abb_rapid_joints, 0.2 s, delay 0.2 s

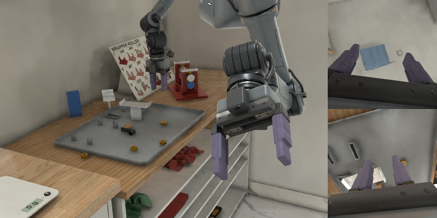R joints 37 88 -83 127 -52 -27 65, 217 -400 989, 0 0 -100, -81 59 0, 42. L joints -20 0 66 134 0 -70 -10, 161 702 1208, 19 82 -54, -77 47 44, 94. Torso joints 626. Base. Camera 331 1212 1499, -8 -93 -35, -99 10 -4
T_ROB_R: MoveAbsJ [36.9,88.4,-82.5,127.3,-51.7,-26.6,65.5], vmax, fine, tool0;
T_ROB_R: g_MoveTo 41.8;
T_ROB_L: MoveAbsJ [-20.0,-0.1,66.0,134.0,0.3,-70.0,-10.0], vmax, fine, tool0;
T_ROB_L: g_MoveTo 94.0;
Set_torso [626.0];
Set_base [0.0,0.0,0.0];

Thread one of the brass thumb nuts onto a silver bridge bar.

T_ROB_R: MoveAbsJ [43.6,69.7,-85.1,125.4,-64.3,-33.9,72.0], vmax, fine, tool0;
T_ROB_L: MoveAbsJ [-19.7,-0.2,66.3,134.1,-0.3,-70.2,-9.9], vmax, fine, tool0;
Set_torso [624.8];
Set_base [0.1,0.0,0.0];
